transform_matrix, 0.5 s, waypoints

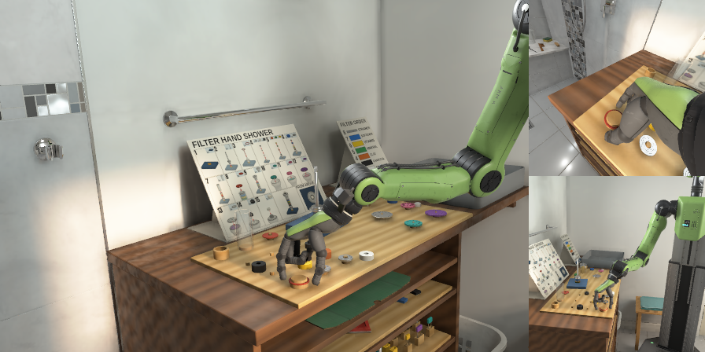R 560 -296 30, 28 25 -93, 67 -74 0, 36, tips 14 12 124, 15 82 126, 6 44 74, -10 40 66. Base. Camera 914 514 427, -33 -92 -21, -93 35 -6
matrix: 0.692 0.667 0.276 0.560 0.618 -0.745 0.251 -0.296 0.373 -0.003 -0.928 0.030; gripper: 0.036; thumb: 0.014 0.012 0.124; index: 0.015 0.082 0.126; middle: 0.006 0.044 0.074; ring: -0.010 0.040 0.066
base: 0.000 0.000 0.000

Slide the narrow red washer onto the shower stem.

matrix: 0.680 0.677 0.282 0.559 0.628 -0.736 0.251 -0.296 0.378 0.007 -0.926 0.023; thumb: 0.015 0.011 0.124
